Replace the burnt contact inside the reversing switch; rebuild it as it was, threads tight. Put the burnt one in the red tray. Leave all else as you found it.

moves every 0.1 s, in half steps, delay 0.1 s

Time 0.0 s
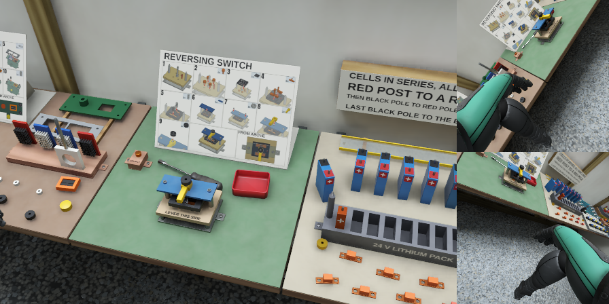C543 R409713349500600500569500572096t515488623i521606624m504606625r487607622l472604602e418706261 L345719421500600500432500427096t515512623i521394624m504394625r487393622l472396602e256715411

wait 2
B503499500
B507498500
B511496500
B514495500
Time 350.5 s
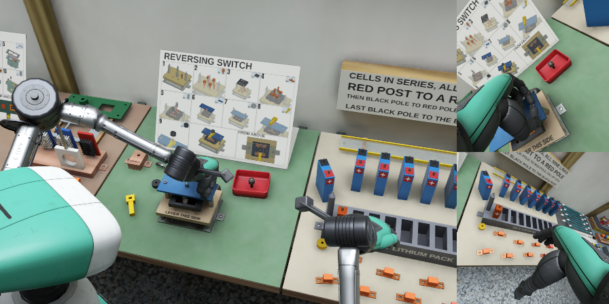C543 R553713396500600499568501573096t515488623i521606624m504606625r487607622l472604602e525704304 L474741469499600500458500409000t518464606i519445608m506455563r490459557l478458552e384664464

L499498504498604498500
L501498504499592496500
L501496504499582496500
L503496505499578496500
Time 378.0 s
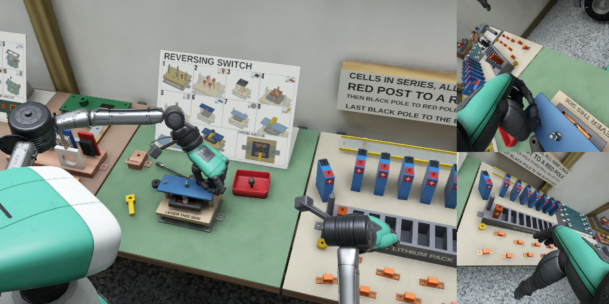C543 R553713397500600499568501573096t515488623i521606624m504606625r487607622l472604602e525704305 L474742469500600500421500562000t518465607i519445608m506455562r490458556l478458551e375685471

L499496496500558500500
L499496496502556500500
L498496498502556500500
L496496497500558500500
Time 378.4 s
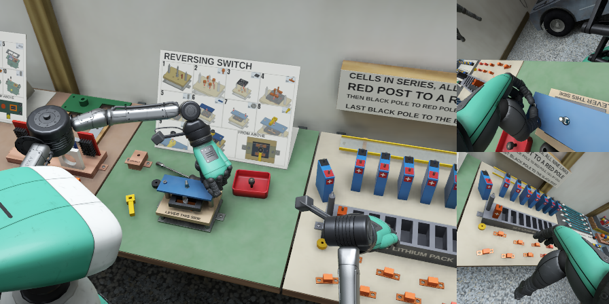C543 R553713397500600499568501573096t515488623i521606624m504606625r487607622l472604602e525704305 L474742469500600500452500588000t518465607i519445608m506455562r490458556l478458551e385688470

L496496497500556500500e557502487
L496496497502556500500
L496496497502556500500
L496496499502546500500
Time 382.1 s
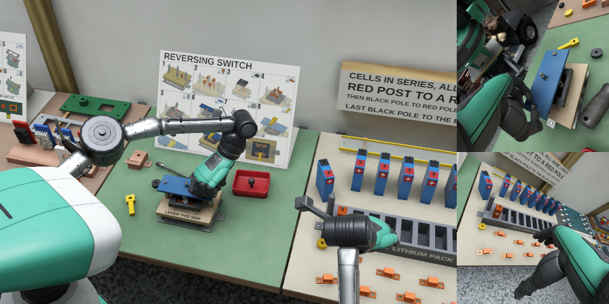C543 R553713396500600499568501573096t515488623i521606624m504606625r487607622l472604602e525704305 L473742467500600499585500552009t518470607i518437608m506456568r490459559l478460554e419682454

Lr500501505l501501504
L500494500r500500502
L500482500m500500501r500500502l501501502
L500472500e501476492
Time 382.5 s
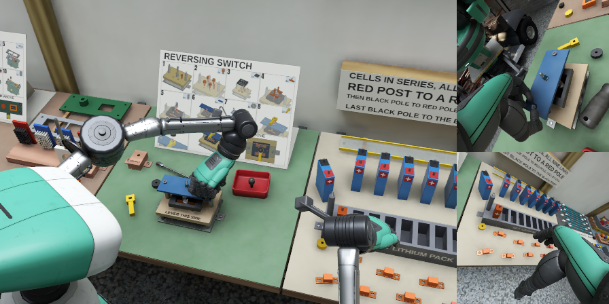C543 R553713396500600499568501573096t515488623i521606624m504606625r487607622l472604602e525704305 L473742467500600499585500552008t518469606i518437608m507456573r490460565l479461558e419682454

L498470500l500500501e502468490
L498476498e501476492
L500486500e499488494
hold
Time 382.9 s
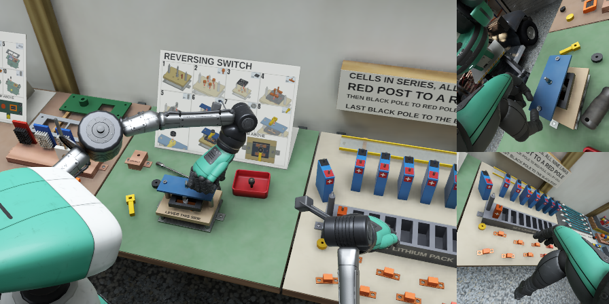C543 R553713396500600499568501573096t515488623i521606624m504606625r487607622l472604602e525704305 L473737467500600499585500552008t518469606i518437608m507456574r490460566l479461559e419677453

hold
hold
Li500499501
Lt500504506i498494508
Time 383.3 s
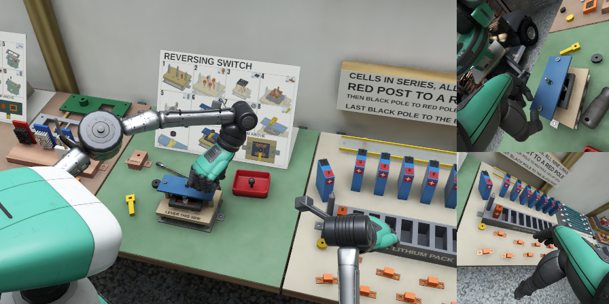C543 R553713396500600499568501573096t515488623i521606624m504606625r487607622l472604602e525704305 L473736467500600499585500552008t518469606i518437608m507456574r490460566l479461560e419677453

Lt500517516i497480517
Lt499530518i497466515
Lt500534510i499467506
Lt499525501i501480499
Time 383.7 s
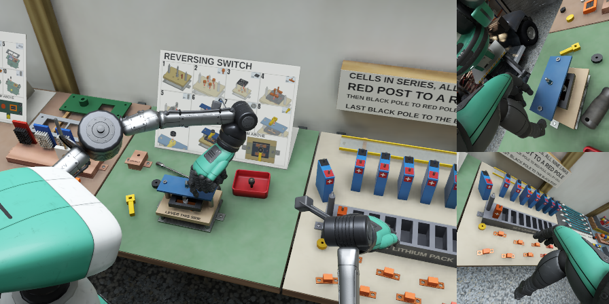C543 R553713396500600499568500573096t515488623i521606624m504606625r487607622l472604602e525704305 L473736467500600499585500552036t518486622i515415625m507456574r490460566l479461560e419677453

Lt498513497
hold
hold
hold
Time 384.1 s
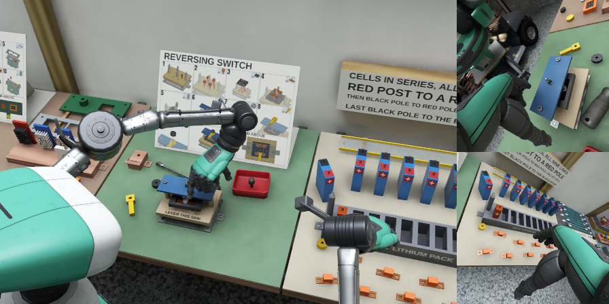C543 R553713396500600499568501573096t515488623i521606624m504606625r487607622l472604602e525704305 L473736467500600499585500552070t516511623i516396624m507456574r490460566l479461560e419677453

Lt500501500
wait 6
L492482501t500491502i500503501e492484501
L484468501500496500500t500486502i500508501e485470504
L477470504500478500500t500483501i500512501e471480516
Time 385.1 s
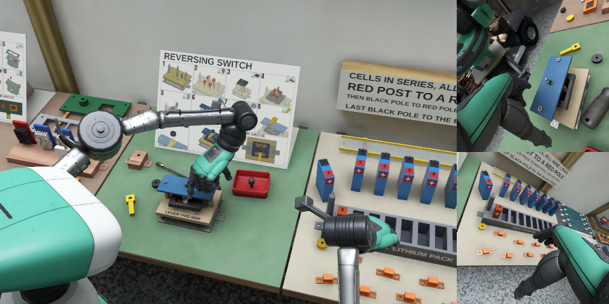C543 R553713396500600499568501573096t515488623i521606624m504606625r487607622l472604602e525704305 L473735467500600499585500552069t515511623i516397625m507456574r490460566l479461560e419676453

L471486505500456500500t500488500i500510500e454498533
L464498510498438500500t500489500e434510546
L457502513498430500500t500488500i500507499
L451502514498426500500t500486500i500510500
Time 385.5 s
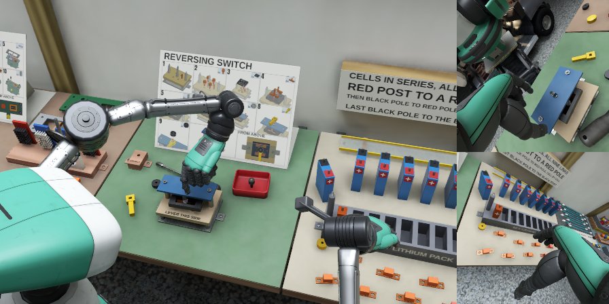C543 R553713396500600499568501573096t515488623i521606624m504606625r487607622l472604602e525704305 L467731468500600500568500573044t515493624i516410626m507456574r490460566l479461560e410674458

L449502512498424502500i500511500
L447504512498424502500t500498500i500511500e391510535
L447504512498426500500t500499500i500505500e384518530
L445504513500426500500t500498500i500505500e381524523
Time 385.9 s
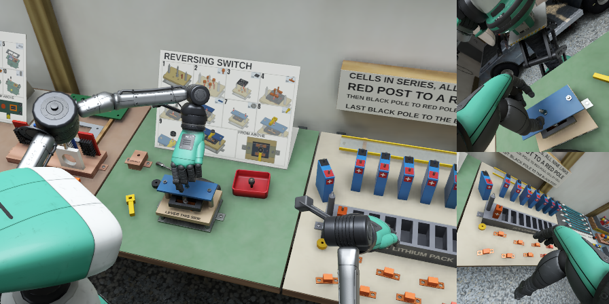C543 R553713396500600499568500573096t515488623i521606624m504606625r487607622l472604602e525704305 L457732471500600499522501598026t515480624i516423626m507456574r490460566l479461560e389674467

L445504515500426502500t500495499i500507499r500500499e381518507
L445504515498426502500t500499500i499503500r499500500e385510495
L447502514498426500500t500494499i500507499r500500499e389512488
L447504514498426500500t500501500i500498500r500500501e388520480
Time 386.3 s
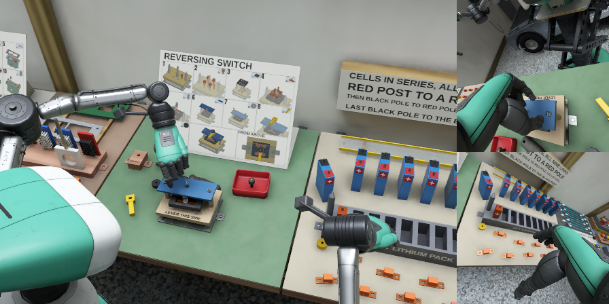C543 R553713397500600499568501573096t515488623i521606624m504606625r487607622l472604602e525704305 L446733475500600500469500595019t515477624i515430625m507456574r490460566l479461560e365678469

L447504514500426500500i500498500e389522470
L454504511500426500500
L460504508498428502500
L468502509498428502500r500500499
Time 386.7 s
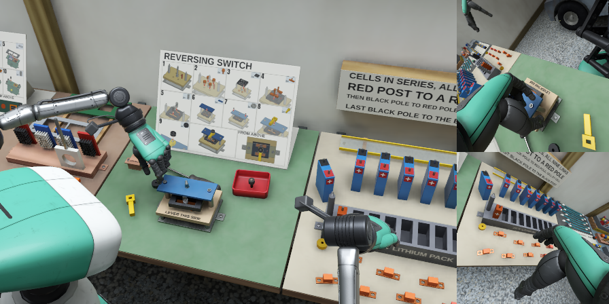C543 R553713396500600499568501573096t515488623i521606624m504606625r487607622l472604602e525704305 L435734478500600500425500566020t515478624i515429625m507456574r490460567l479461560e342682463

L472504508498428502500
L477504506500428500500
L477506506500428500500
L474508508500430502500
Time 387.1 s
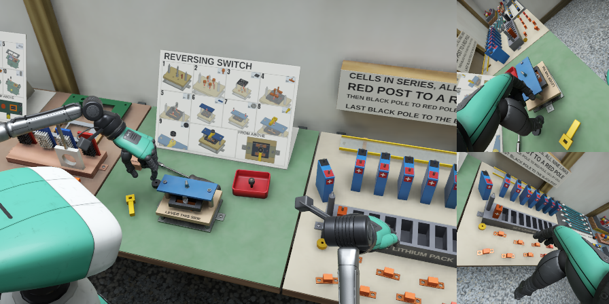C543 R553713396500600499568501573096t515488623i521606624m504606625r487607622l472604602e525704305 L429735479500600499403500526021t515478624i515428625m507456574r490460566l479461560e328691455

L470514507498438502500
L454534511500460500500
L441558515502484500500e461548451
L447578514e472534461
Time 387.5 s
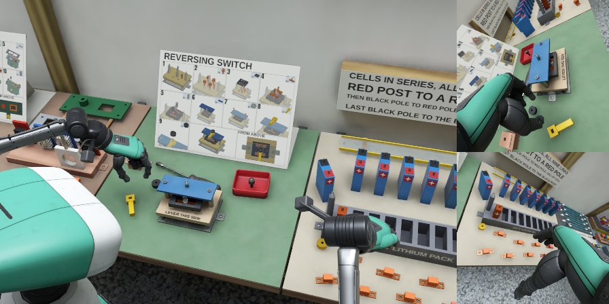C543 R553713396500600499568501573096t515488623i521606624m504606625r487607622l472604602e525704305 L422738482501600500403501477021t515478624i515428625m507456574r490460566l479461560e320699447

L466584509e482514475
L483574503e491496490
L496552501e498490500
L500526500e500492502
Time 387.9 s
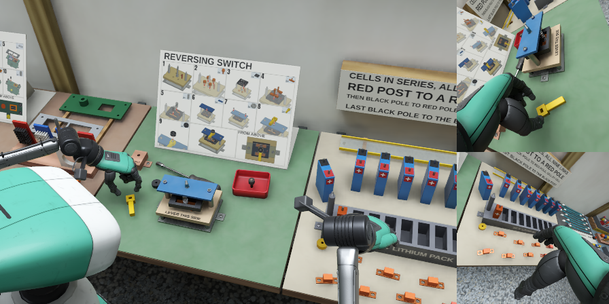C543 R553713396500600499568500573096t515488623i521606624m504606625r487607622l472604602e525704305 L414753484500600500403500476021t515478624i515428625m507456574r490460566l479461560e315703441

hold
L498500500
hold
L500500500
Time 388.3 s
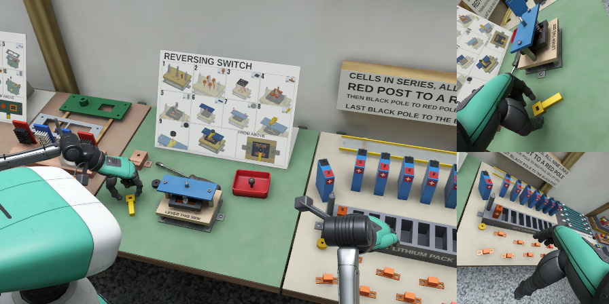C543 R553713396500600499568500573096t515488623i521606624m504606625r487607622l472604602e525704305 L414758484500600500403500477021t515478624i515428625m507456574r490460566l479461560e315702442

L504508501
L506516501
L504520501500502500500
L502520500
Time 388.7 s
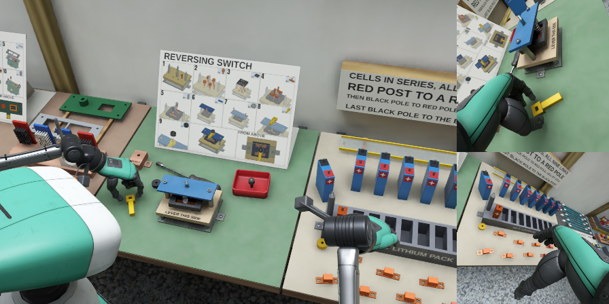C543 R553713396500600499568501573096t515488623i521606624m504606625r487607622l472604602e525704305 L414760484500600500403500477021t515478624i515428625m507456574r490460566l479461560e316702442

L500512500
hold
hold
hold
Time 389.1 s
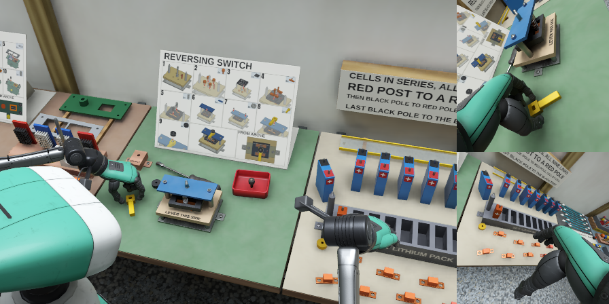C543 R553713396500600499568501573096t515488623i521606624m504606625r487607622l472604602e525704305 L414762484500600500403500477021t515478624i515428625m507456574r490460566l479461560e316701443

Lt500496500i500505500
hold
Lt500496500i500505500
Lt500497500i500505500
Lt500497500i500505500
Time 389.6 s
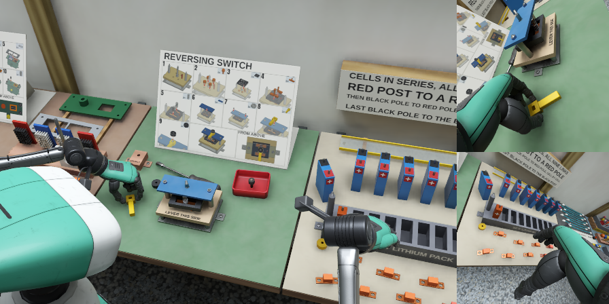C543 R553713396500600499568501573096t515488623i521606624m504606625r487607622l472604602e525704305 L415762484500600500403500477014t515474624i515434625m507456574r490460566l479461560e316701443

Lt500497500i500505500
Lt500501500i500501499
Lt500494499i501507498m500500499r500500499l500500499
Lt501487497i502513496m500500497r500500497l501500497
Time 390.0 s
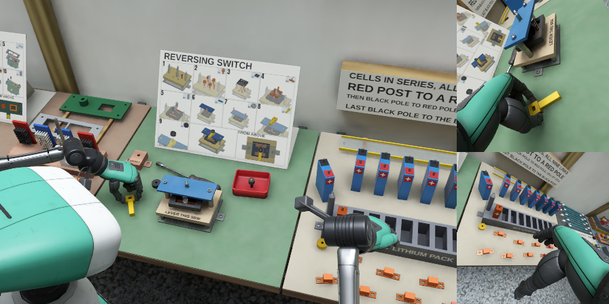C543 R553713396500600499568501573096t515488623i521606624m504606625r487607622l472604602e525704305 L415762484500600500403500477012t515473624i515436626m507456574r490460566l479461560e316701443

Lt501482495i502516495
Lm500500497r500500497l501499497
Li503516495m500500497r500500497
Lm500500497l500500498
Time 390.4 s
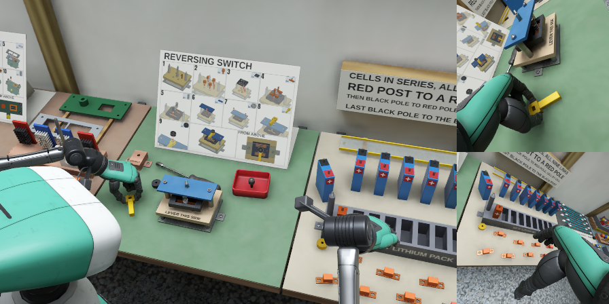C543 R553713396500600499568501573096t515488623i521606624m504606625r487607622l472604602e525704305 L415762484500600500403500477010t515472624i515438625m507456570r490460562l479460556e316701443

Lm500500497r500500497l500500498
hold
Lt502483495m500500497r500499497l500499498
hold
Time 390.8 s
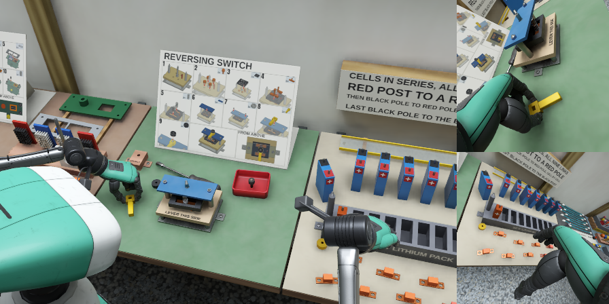C543 R553713396500600499568501573096t515488623i521606624m504606625r487607622l472604602e525704305 L415762484500600500403500477010t515472624i516438625m507456567r490460559l479460554e316701443

Lm500500497r500499498l500499498
hold
hold
L500486500m500499499r499499499l500499499
L502468498
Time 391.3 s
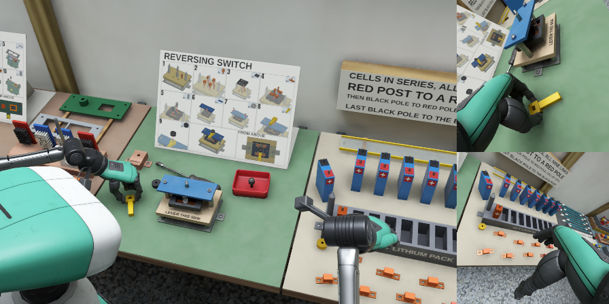C543 R553713396500600499568501573096t515488623i521606624m504606625r487607622l472604602e525704305 L415762484500600500403500477010t515471624i516438625m507456564r490459557l478459552e316701443

L507444497
L513426496
L530414493
L547414487500504502500
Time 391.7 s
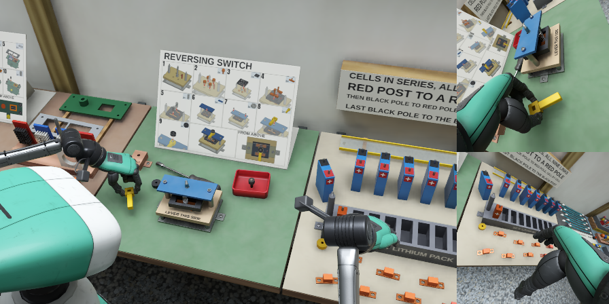C543 R553713396500600499568501573096t515488623i521606624m504606625r487607622l472604602e525704305 L416752484500600500403500477010t515471624i516438625m507455563r490458556l478458551e316701443

L565424484500518502500
L578436480500532500500t504483495r500499499
L587448478500538500500
L591458476498534500500
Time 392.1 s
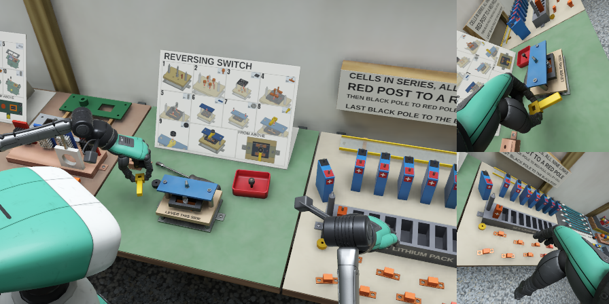C543 R553713396500600499568500573096t515488623i521606624m504606625r487607622l472604602e525704305 L428736480500600500401500489010t515471624i516438625m507455563r490458556l478458551e325694453

L593462477498532498500
L593464477500530498500
L585472477500526498500e584460532
L570488481500522498500t501483495e569466522
